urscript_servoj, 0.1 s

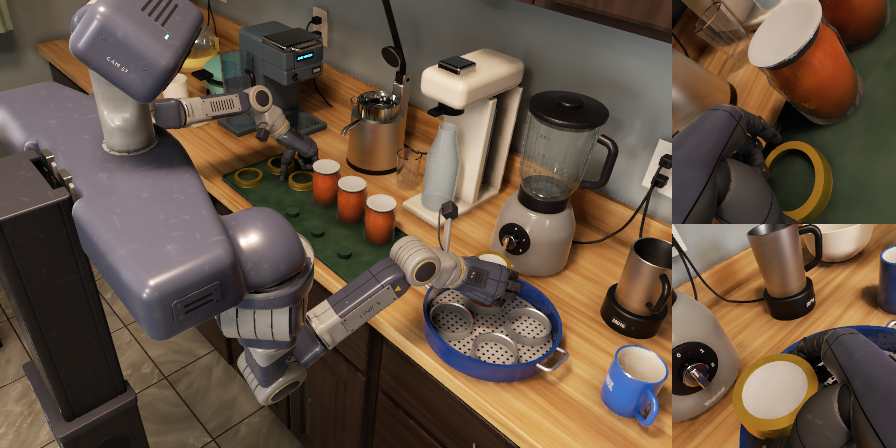R joints -47 25 53 102 -27 -57 68, 604 -204 85, 68 35 -64, 45 -89 0, 63, tips 15 7 125, 21 84 125, 4 86 125, -13 84 121, -28 81 110. L joints 61 77 -91 57 109 -56 -53, 586 384 22, 1 0 -100, -77 64 -1, 61, tips 15 5 125, 14 -98 126, 6 -43 74, -10 -40 66, -22 -39 60. Torso joints 629. Base. Camera -192 -668 841, 52 61 -60, 77 -64 2
servoj([-0.8216, 0.4358, 0.9170, 1.7865, -0.4648, -0.9993, 1.1933]) # right
rq_move(86) # right
set_thumb([0.015, 0.007, 0.125]) # right
set_index([0.021, 0.084, 0.125]) # right
set_middle([0.004, 0.086, 0.125]) # right
set_ring([-0.013, 0.084, 0.121]) # right
set_little([-0.028, 0.081, 0.110]) # right
servoj([1.0569, 1.3431, -1.5890, 1.0018, 1.8965, -0.9799, -0.9302]) # left
rq_move(94) # left
set_thumb([0.015, 0.005, 0.125]) # left
set_index([0.014, -0.098, 0.126]) # left
set_middle([0.006, -0.043, 0.074]) # left
set_ring([-0.010, -0.040, 0.066]) # left
set_little([-0.022, -0.039, 0.060]) # left
set_torso([0.629])
set_base([0.000, 0.000, 0.0000])

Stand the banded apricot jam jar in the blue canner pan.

servoj([-0.8204, 0.4365, 0.9172, 1.7881, -0.4640, -1.0033, 1.1912]) # right
rq_move(126) # right
set_thumb([0.016, 0.034, 0.121]) # right
set_index([0.020, 0.069, 0.124]) # right
set_middle([0.005, 0.077, 0.124]) # right
set_ring([-0.013, 0.080, 0.121]) # right
set_little([-0.021, -0.039, 0.059]) # left
